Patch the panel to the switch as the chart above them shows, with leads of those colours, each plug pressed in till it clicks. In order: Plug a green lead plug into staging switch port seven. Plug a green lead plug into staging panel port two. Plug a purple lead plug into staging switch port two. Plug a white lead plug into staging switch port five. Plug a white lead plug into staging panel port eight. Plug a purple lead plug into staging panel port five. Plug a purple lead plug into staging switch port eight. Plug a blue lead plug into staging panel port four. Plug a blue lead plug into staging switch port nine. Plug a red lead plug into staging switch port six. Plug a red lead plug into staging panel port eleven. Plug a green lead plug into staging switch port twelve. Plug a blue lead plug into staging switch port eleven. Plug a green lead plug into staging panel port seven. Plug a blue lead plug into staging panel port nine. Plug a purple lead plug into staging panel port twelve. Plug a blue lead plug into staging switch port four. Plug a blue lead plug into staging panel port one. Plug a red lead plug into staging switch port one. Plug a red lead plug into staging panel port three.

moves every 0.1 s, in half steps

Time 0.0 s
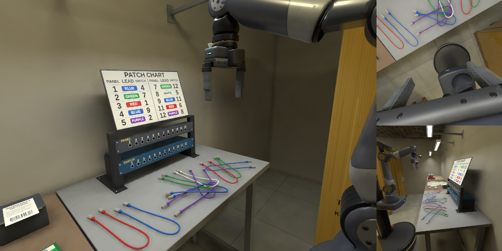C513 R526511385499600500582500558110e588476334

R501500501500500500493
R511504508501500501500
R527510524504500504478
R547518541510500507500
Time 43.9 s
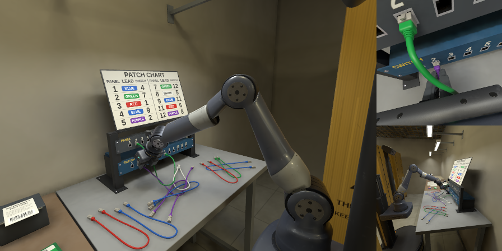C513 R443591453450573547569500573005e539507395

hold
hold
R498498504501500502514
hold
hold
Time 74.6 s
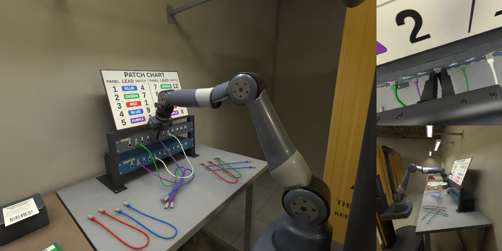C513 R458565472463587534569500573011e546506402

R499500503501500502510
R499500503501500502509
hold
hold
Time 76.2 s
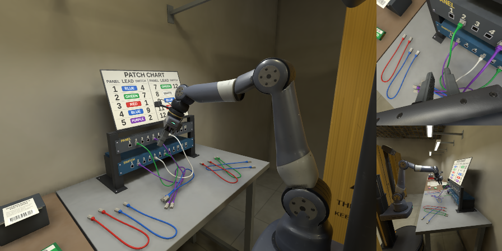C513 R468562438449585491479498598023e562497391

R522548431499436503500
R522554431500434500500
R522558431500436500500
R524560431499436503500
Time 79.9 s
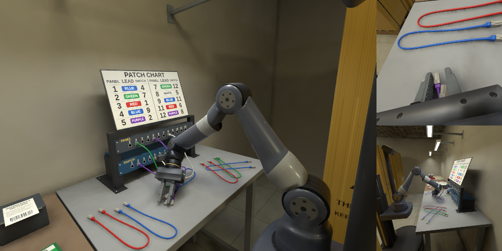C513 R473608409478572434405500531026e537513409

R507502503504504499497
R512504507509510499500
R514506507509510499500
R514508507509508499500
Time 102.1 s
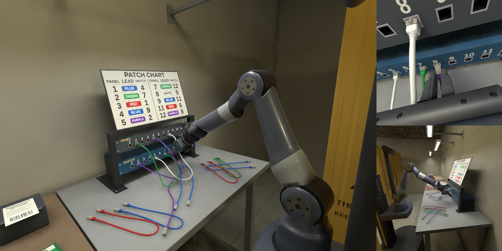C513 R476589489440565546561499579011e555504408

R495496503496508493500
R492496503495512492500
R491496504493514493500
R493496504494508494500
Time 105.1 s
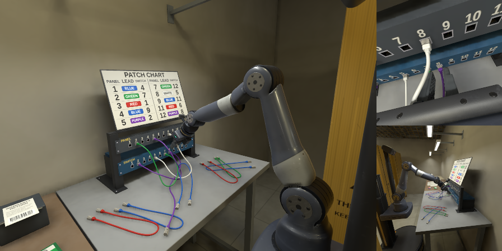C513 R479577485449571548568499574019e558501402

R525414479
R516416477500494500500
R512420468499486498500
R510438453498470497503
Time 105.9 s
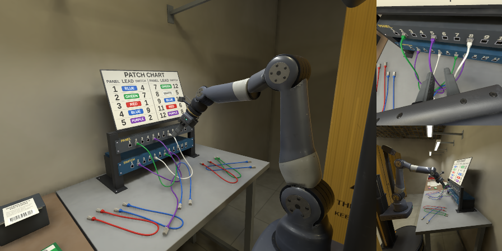C513 R482558463437576515522499598022e570495390

R501518425499438491500
R504528426499438491500
R505538425499438491500
R505544425499438491500
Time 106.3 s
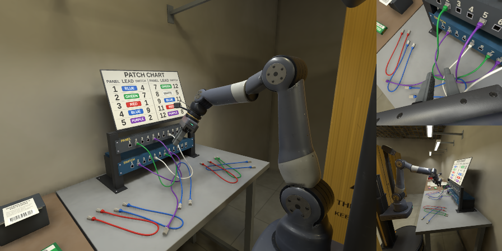C513 R483565446442581486476499597022e569496391

R505548425502438492500
R507550426503438491500
R509550427503438491500
R508550428504438492500
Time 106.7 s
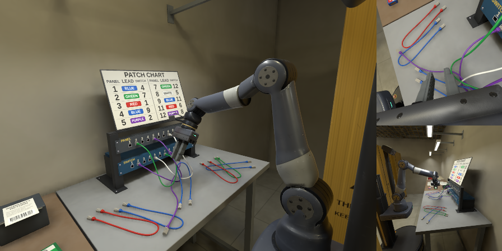C513 R484576430460585465434500575022e564497394

R508548432506440494500
R510548431507438496500
R512550430507438496500
R510550436507442496500
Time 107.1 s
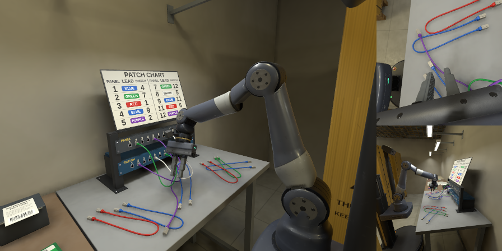C513 R486587415482588456407500538022e557499395

R507550445505450497500
R507550460504462499500
R506546480503480501500
R503532493
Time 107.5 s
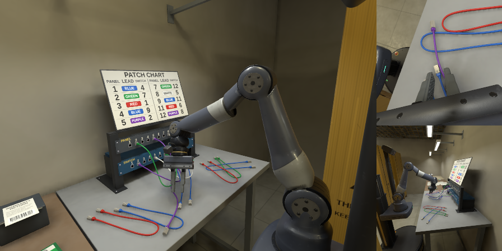C513 R487598408493589456401500514022e551501395

R502514499
R501502502500500500500
hold
hold
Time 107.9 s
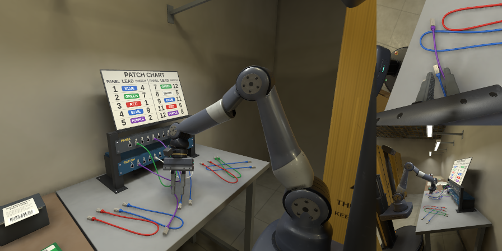C513 R487599408494589456401500514022e550502395

R507516500502496503500
R513532501504492507500
R513534501504494507500
R509530499503496505500
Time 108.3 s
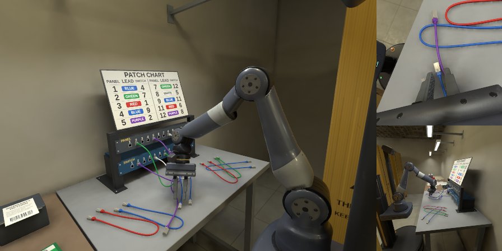C513 R489605408492590458401496510022e550502396

R504528499
R503524501
R503514501
hold
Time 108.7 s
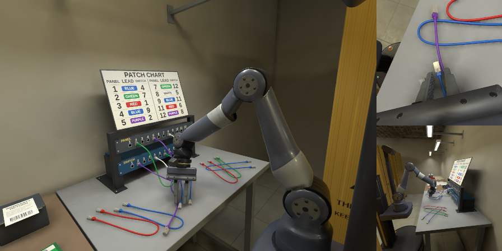C513 R489608408491590458401494509022e548503397

R502508499500500500478
hold
hold
hold
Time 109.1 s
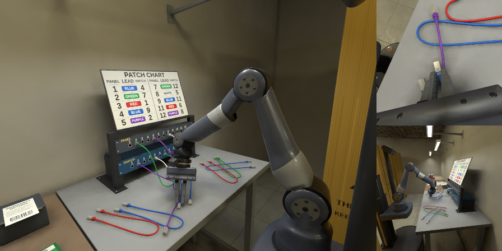C513 R488608408490590458401493510010e548503397

hold
hold
hold
hold
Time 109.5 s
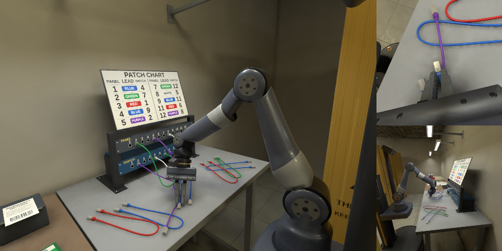C513 R488608408490590458401493510010e548503397

hold
hold
hold
R506504498
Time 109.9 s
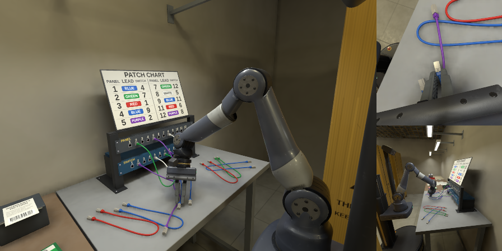C513 R488608408490590458401493510010e548503397

R506486501
R502460503501504497500
R493430512499516498500
R485416522497532499500
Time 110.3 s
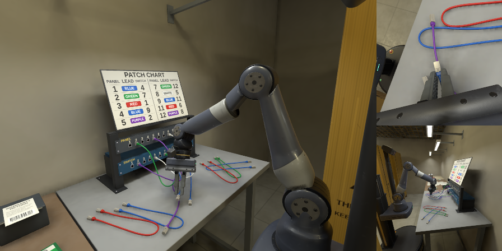C513 R488598410488590458402495518010e552501395

R479424533496548501500
R474434544496558501500
R471442548496562501500
R471442548497562502500
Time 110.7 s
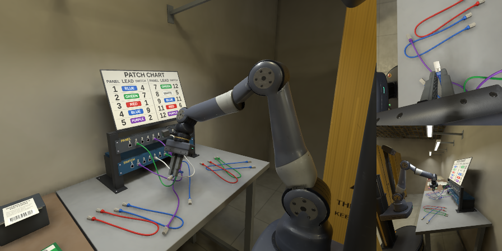C513 R481583419470589464419496558010e559498393

R471442548497562502500
R471442550495564503500
R472444552496564505500
R474444551498564504500
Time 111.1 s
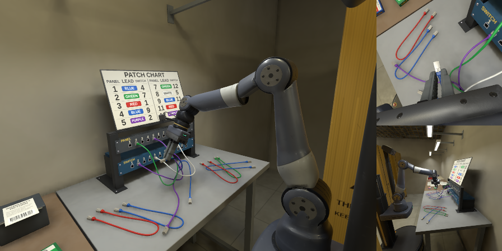C513 R475571430455587480455497589010e563497391

R474446551498564504500
R475450553498564504500
R476458551499562506500
R476462551501562504500
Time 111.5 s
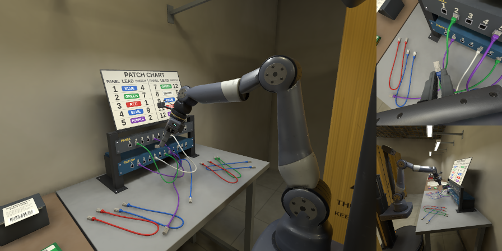C513 R469561442447585502502498600010e565496389

R477470553501564504500
R479480552501564504500
R478488550501562504500
R480498549501556504500
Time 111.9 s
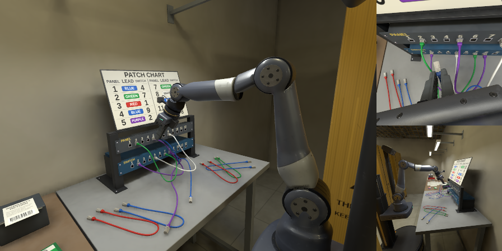C513 R464557453452584526547499588010e561497389

R480512542501540504500
R480526535502524503500
R479532526501512502500
R483532518
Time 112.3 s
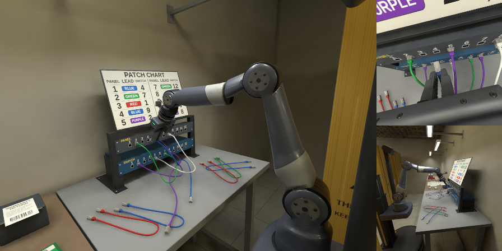C513 R459563460456583534561499580010e554500393

R492520510
hold
hold
hold
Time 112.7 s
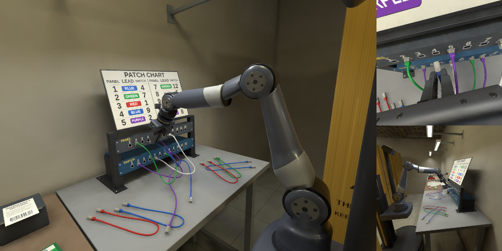C513 R458565461455583534561499580010e553500394

hold
R494496506500504500500
R489494512501506497500
R487496513
R490496511
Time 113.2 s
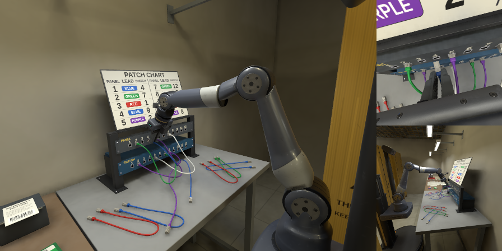C513 R456564463458583536563499578010e550502396

R492496510
R496496508
R498502504
R499504506
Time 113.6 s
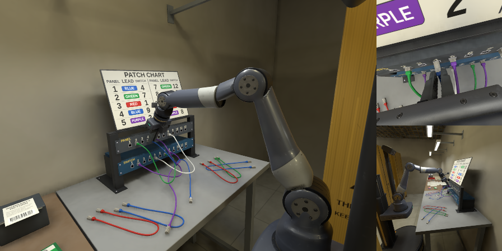C513 R455564464458583535562499578010e549503397

R500504507
R502502511
R499502510499504498500
R494500509497510495500
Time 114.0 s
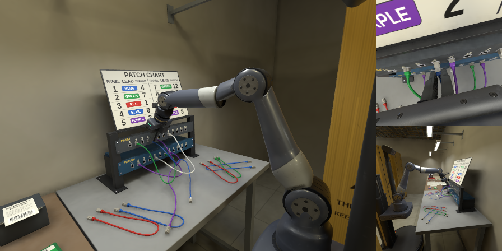C513 R455564465458584535563499578010e548503397

R490498507495514492500
R487496509492512491500
R485496514494508494500
R482498519
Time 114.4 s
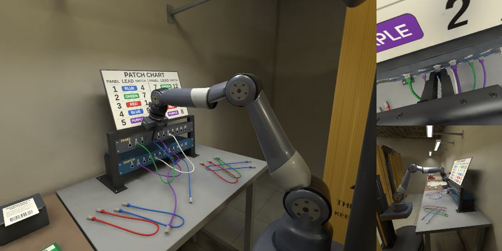C513 R453563466467588533569499572010e542507400

R480500520
R483500518
R483500518
hold
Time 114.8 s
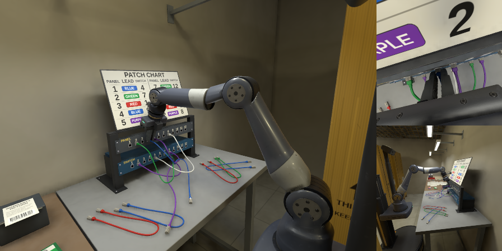C513 R453563466468589532569499572010e540508402

R490500511
R496500505
R498500504
hold
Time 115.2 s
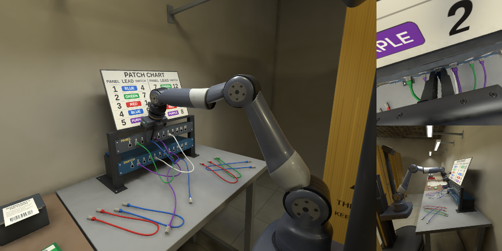C513 R453563466467588533569499572010e542507401

hold
R496500505502500503510
R496500505502500503509
hold
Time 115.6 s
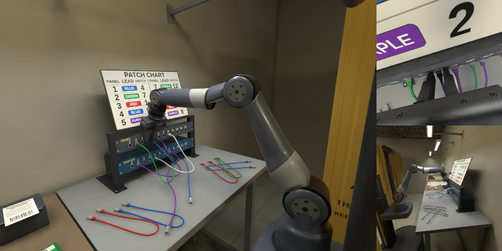C513 R452563467466588534569499572019e542507401

hold
R505488497
R512470490
R523458477502492499500
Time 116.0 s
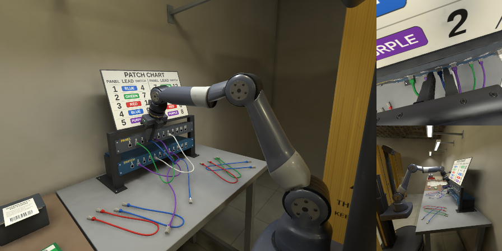C513 R453560465466587534569499573019e543506400

R533456466503476501500
R537468459503458501500
R537490459503446501500
R536506460504442502503
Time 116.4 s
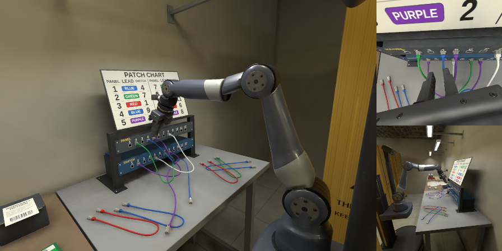C513 R461555456455586523541497591020e554500395

R537508459504438502500
R535510458504440502500
R536514457502440503500
R536518457502438503500
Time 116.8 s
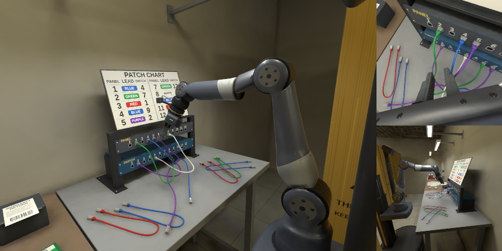C513 R469558447447585503496494600022e562497392

R536524457502438503500
R539530458502438503500
R541534456502438503500
R541540456501438504500
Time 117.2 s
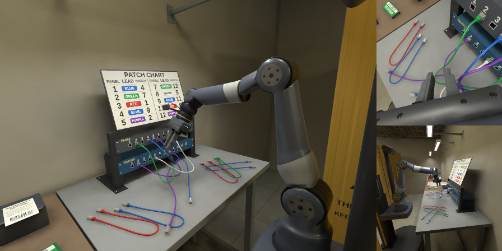C513 R477565438449583480452492587022e565497392

R541546456501438504500
R542548455501438504500
R544548457499438506500
R545548459499436506500
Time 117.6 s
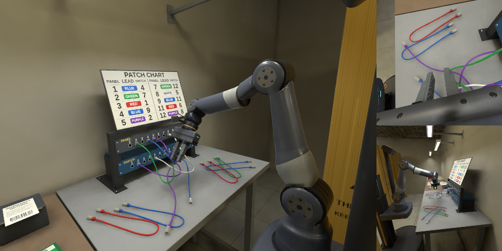C513 R486576428460582458418489556022e563498395

R545548459498436504500
R545548459498440504500
R546548460498440504500
R544548461498440504500
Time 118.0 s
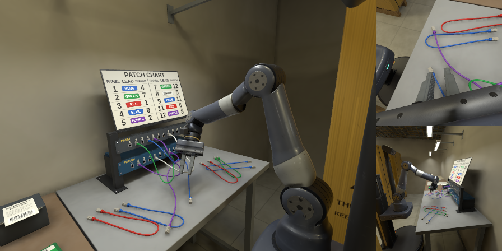C513 R495587420481580443402486514022e558500400

R540550466497446502500
R527550475497460502500
R513548487498478501500
R502534496
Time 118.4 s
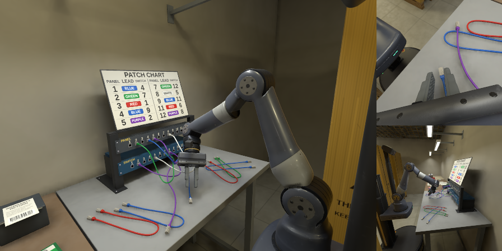C513 R500598415495579438402485489022e553503403

R500514500
hold
hold
R498516497499502496500
R495532496500506493500
